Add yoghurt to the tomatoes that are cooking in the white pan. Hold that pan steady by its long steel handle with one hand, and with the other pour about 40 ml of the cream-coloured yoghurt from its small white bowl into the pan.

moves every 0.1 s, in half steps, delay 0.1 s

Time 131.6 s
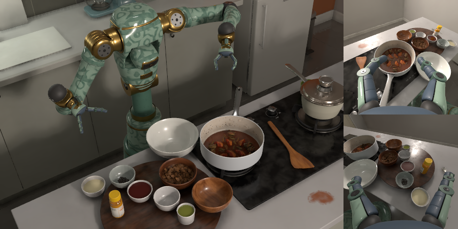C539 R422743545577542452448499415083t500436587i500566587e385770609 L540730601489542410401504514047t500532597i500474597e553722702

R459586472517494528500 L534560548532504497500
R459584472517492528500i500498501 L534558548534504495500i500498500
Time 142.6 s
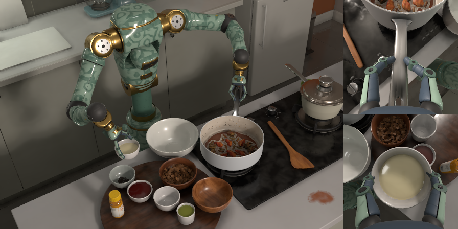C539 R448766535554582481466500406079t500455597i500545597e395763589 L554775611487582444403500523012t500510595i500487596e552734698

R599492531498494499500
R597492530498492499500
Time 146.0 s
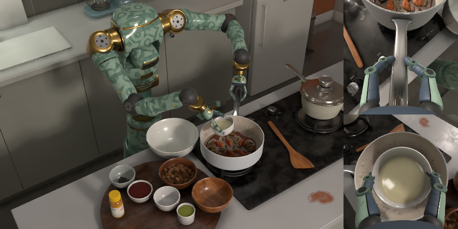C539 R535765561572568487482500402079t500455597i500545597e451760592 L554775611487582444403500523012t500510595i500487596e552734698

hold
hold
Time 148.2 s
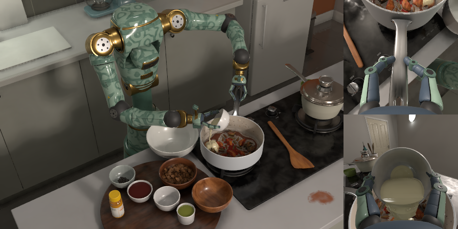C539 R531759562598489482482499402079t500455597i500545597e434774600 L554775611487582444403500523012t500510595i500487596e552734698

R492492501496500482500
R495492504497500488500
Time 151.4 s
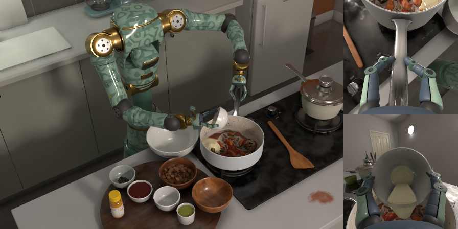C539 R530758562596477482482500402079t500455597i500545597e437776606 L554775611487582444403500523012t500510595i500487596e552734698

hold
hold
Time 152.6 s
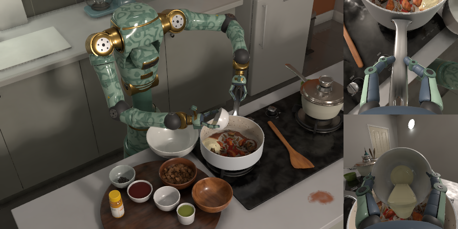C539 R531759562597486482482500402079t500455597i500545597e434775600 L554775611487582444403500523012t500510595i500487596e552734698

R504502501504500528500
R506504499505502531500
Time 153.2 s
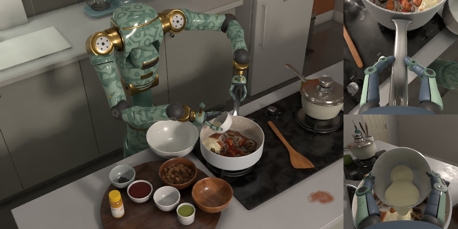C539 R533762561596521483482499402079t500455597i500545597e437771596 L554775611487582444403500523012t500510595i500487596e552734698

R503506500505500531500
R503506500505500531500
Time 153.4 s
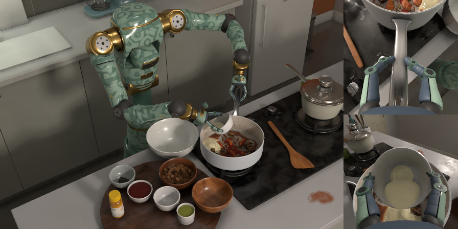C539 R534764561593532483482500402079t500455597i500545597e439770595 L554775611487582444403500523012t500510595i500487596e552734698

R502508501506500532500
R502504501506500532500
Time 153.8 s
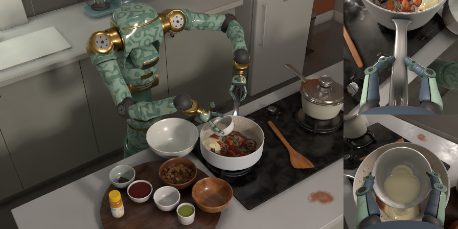C539 R535765561583554485482500402079t500455597i500545597e444765592 L554775611487582444403500523012t500510595i500487596e552734698

R497494500505500524500
R497496500502500517500
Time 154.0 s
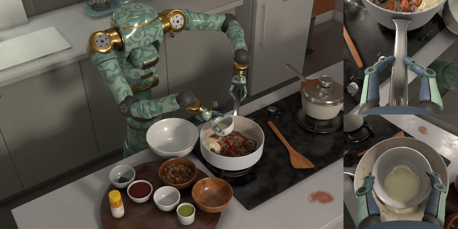C539 R535765561577563486482500402079t500455597i500545597e447762590 L554775611487582444403500523012t500510595i500487596e552734698

R497496500502500511500
hold
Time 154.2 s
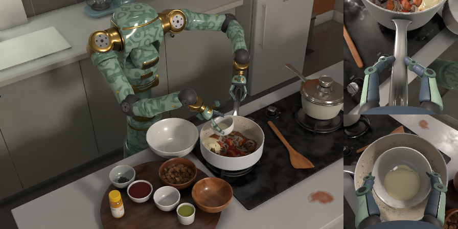C539 R535765561574566487482500402079t500455597i500545597e448760589 L554775611487582444403500523012t500510595i500487596e552734698

hold
hold
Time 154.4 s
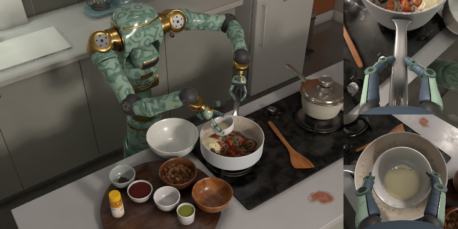C539 R535765561572568487482500402079t500455597i500545597e449759589 L554775611487582444403500523012t500510595i500487596e552734698

hold
hold
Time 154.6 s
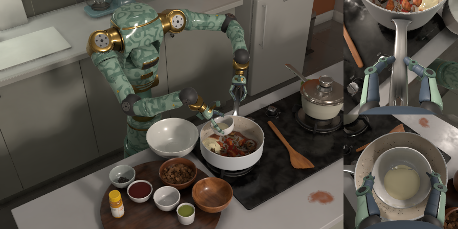C539 R535765561572568487482500402079t500455597i500545597e449759589 L554775611487582444403500523012t500510595i500487596e552734698

hold
hold
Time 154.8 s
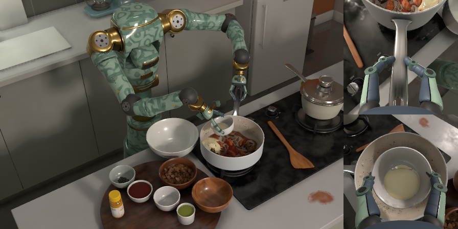C539 R535765561572568487482500402079t500455597i500545597e449759589 L554775611487582444403500523012t500510595i500487596e552734698

hold
hold
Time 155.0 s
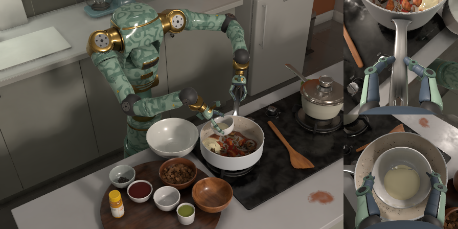C539 R535765561572568487482500402079t500455597i500545597e449759589 L554775611487582444403500523012t500510595i500487596e552734698

R488498499500500503500
R476496495501500506500 Lt500482490i500527484
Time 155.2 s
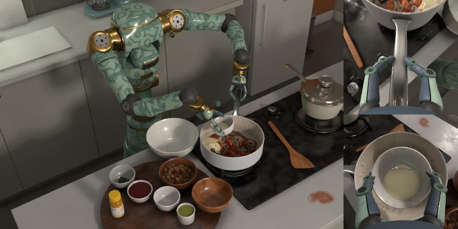C539 R535765561572568487482500402079t500455597i500545597e449759589 L554775611487582444403500523012t500510595i500487596e552734698

R457492491501500508500 Lt500490494i500519490
R439490485503500512500 Lt500505500i500502499
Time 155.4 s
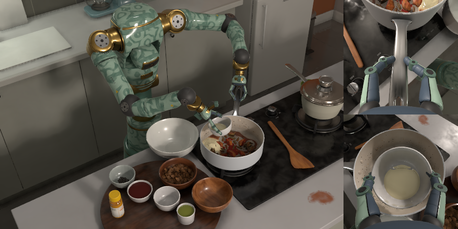C539 R532765560570570487482500402079t500455597i500545597e448759588 L554775611487582444403500523012t500510595i500487596e552734698

R419490478502500517500 Lt500517501i500488501
R407490474503500520500 Lt500519501i500484501
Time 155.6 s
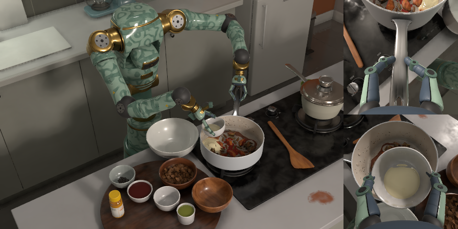C539 R524764558566574488482500402079t500455597i500545597e444759586 L555775611487582444403500523013t500511595i500488595e552734698

R399492472504502515500 Lt500518501i500482501
R394496471502504511500 Lt500507500i500491500
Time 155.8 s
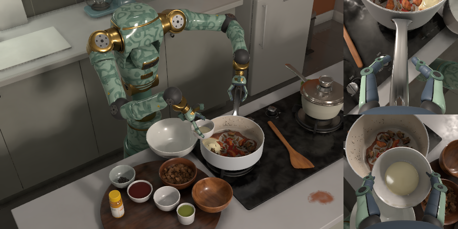C539 R514763555561579489482500402079t500455597i500545597e439759584 L554776611487582444403500523037t500525596i500477597e552734698

R394500471501506508500 Lt500501500i500498500
R394502471502508504500e422504492 L498496503t500502500i500497500
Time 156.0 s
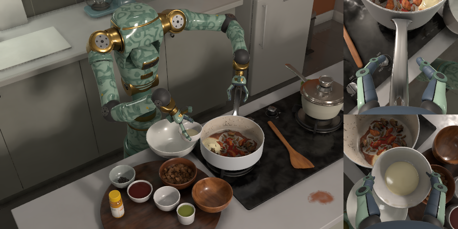C539 R502763551557581488480500402079t500455597i500545597e431760582 L554776611487582444403500523048t500530596i500471597e552734698

R394502471502508501500 L498492506i500497500
R396502473500508500500 L500484510
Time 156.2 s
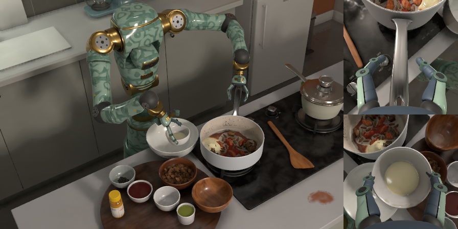C539 R491764548556582487477500403079t500455597i500545597e422761581 L554775612487582444403500523049t500530596i500471597e552734698

R397504471500508500500 L501472518
R395504470500506500500 L503460527
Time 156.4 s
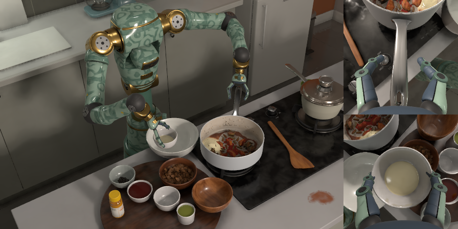C539 R480764545556582485474500403079t500455597i500545597e413761582 L555773613487582444403500523052t500532596i500469597e553732699

R394504471500508500500 L505448534
R396504473500508500500 L505438536
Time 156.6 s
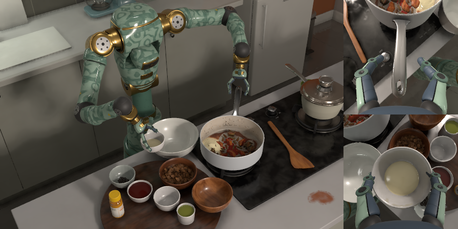C539 R468765541555582484471500404079t500455597i500545597e404761583 L555768616487582444403500523052t500532596i500469597e553727702

R397504471500508500500 L507432538
R395504470500508500500 L505432536
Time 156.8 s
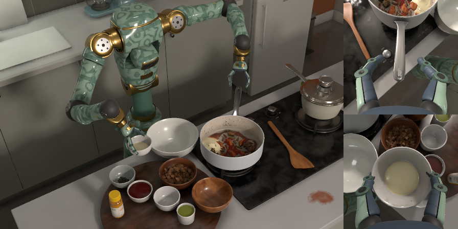C539 R457765538555582482468500405079t500455597i500545597e396760585 L556761620487582444403500523052t500532596i500469597e552718705

R394504471500508500500 L505440531
R396506473499508502500 L504452525
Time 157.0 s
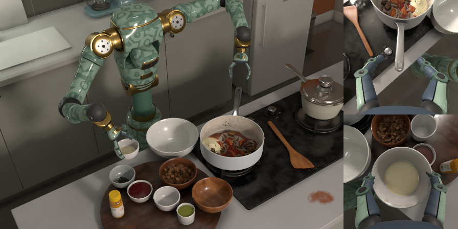C539 R445766535554582481466501406079t500455597i500545597e389758588 L557754623487582444403500523052t500532596i500469597e550707708

R399512472499508502500 L503466520
R403522473500508500500 L502480514
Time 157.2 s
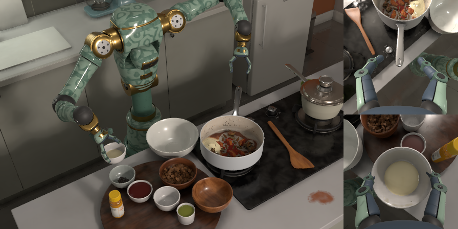C539 R437767532553582479463500407079t500455597i500545597e383756591 L557750625487582444403500523052t500532596i500469597e548702709

R415546477500506500500
R432570482500504500500 L500496503
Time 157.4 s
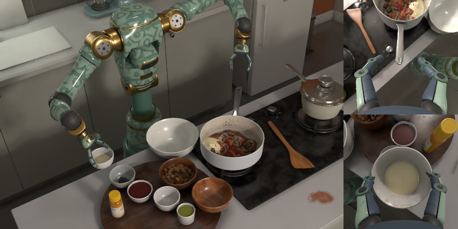C539 R426769529553582478461500408079t500455597i500545597e379755593 L558748627487582444403500523052t500532596i500469597e547700711

R454586488500504500500 L499498502
R474590495
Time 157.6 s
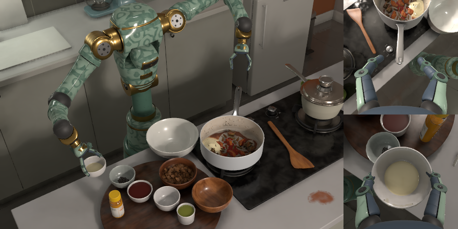C539 R417779526553582477459500409079t500455597i500545597e378756595 L558748627487582444403500523052t500532596i500469597e547700711

R486582499
R492566501
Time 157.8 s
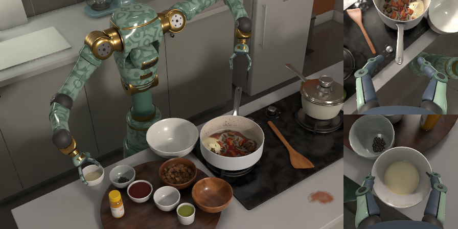C539 R415789526552582476458500409079t500455597i500545597e379759597 L558748627487582444403500523052t500532596i500469597e547700711

R496548502
R496532502
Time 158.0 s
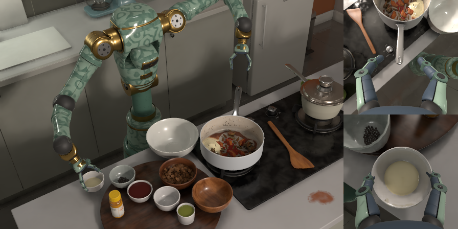C539 R414796526552582476458500409079t500455597i500545597e381761598 L558748627487582444403500523052t500532596i500469597e547700711

R497520500
R499514502
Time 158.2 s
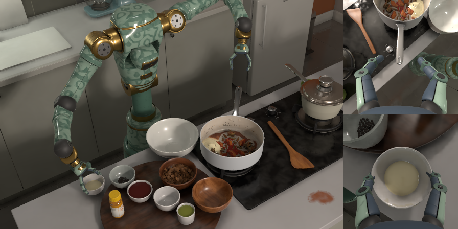C539 R414799525552582476458500409079t500455597i500545597e382762598 L558748627487582444403500523052t500532596i500469597e547700711

R499506502
hold
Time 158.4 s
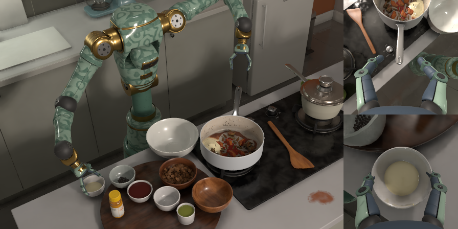C539 R414801525552582476458500409079t500455597i500545597e382763598 L558748627487582444403500523052t500532596i500469597e547700711

hold
hold
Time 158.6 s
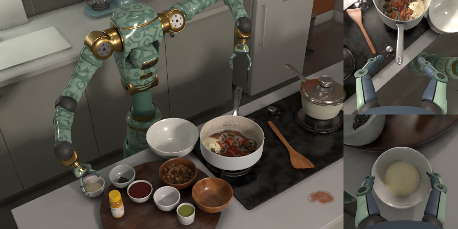C539 R414801525552582476458500409079t500455597i500545597e383763598 L558748627487582444403500523052t500532596i500469597e547700711

hold
R500498503 L499498504
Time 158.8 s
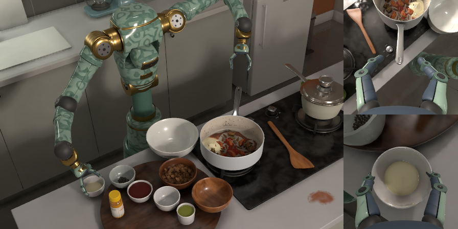C539 R414801525552582476458500409079t500455597i500545597e383763598 L558748627487582444403500523052t500532596i500469597e547700711

hold
R500498503
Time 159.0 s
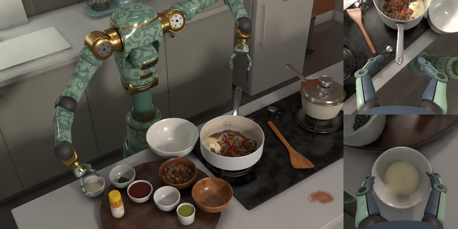C539 R414801525552582476458500409079t500455597i500545597e383763598 L558748627487582444403500523052t500532596i500469597e547700711

hold
hold
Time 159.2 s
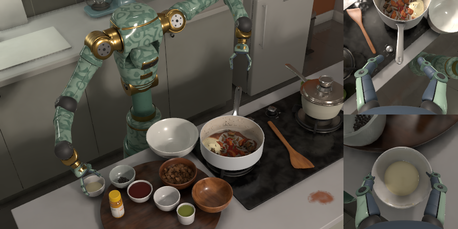C539 R414801525552582476458500409079t500455597i500545597e383763598 L558748627487582444403500523052t500532596i500469597e546700711

hold
hold
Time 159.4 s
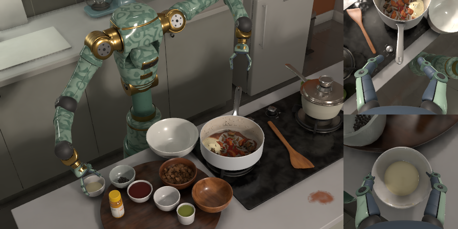C539 R414801525552582476458500409079t500455597i500545597e383763598 L558748627487582444403500523052t500532596i500469597e546700711

hold
hold
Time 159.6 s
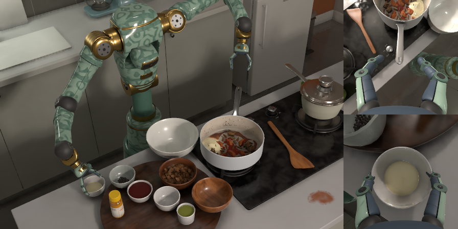C539 R414801525552582476458500409079t500455597i500545597e383763598 L558748627487582444403500523052t500532596i500469597e546700711

hold
Rt500522503i500469502
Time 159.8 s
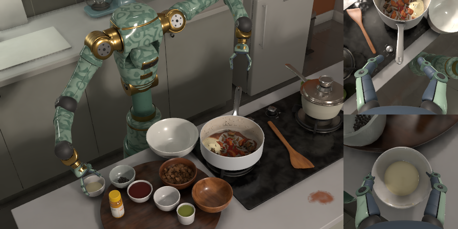C539 R414801525552582476458500409079t500455597i500545597e383763598 L558748627487582444403500523052t500532596i500469597e546700711

Rt500504501i500495502
Rt500498500i500501500
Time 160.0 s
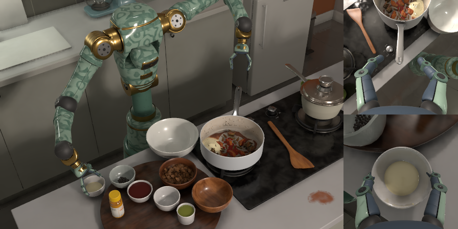C539 R414801525552582476458500409079t500454597i500545597e383763598 L558748627487582444403500523052t500532596i500469597e546700711

Rt500496499i500503500
Rt500493497i500506498
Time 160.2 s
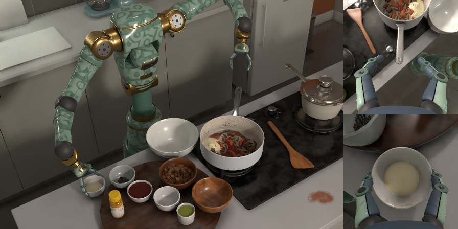C539 R414801525552582476458500409083t500452597i500548596e383763598 L558748627487582444403500523052t500532596i500469597e546700711

Rt500488492i500513493
Rt500490493
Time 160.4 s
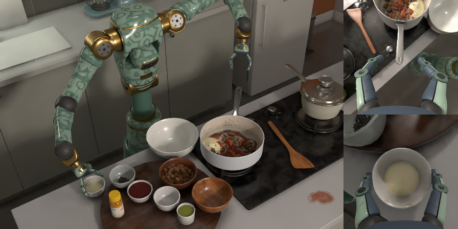C539 R414801525552582476458500409083t500448595i500551596e383763598 L558748627487582444403500523052t500532596i500469597e546700711

Rt500494496i500507495
Ri500502498
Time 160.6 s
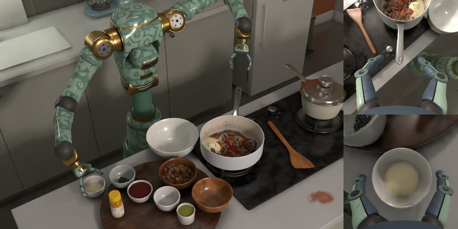C539 R414801525552582476458500409083t500442591i500557592e383763598 L558748627487582444403500523052t500532596i500469597e546700711

hold
L498498503
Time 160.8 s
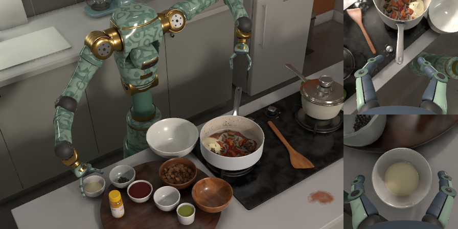C539 R414801525552582476458500409083t500440590i500559590e383763598 L558748627487582444403500523052t500532596i500469597e546700711

hold
R498496503t500494495i500507495
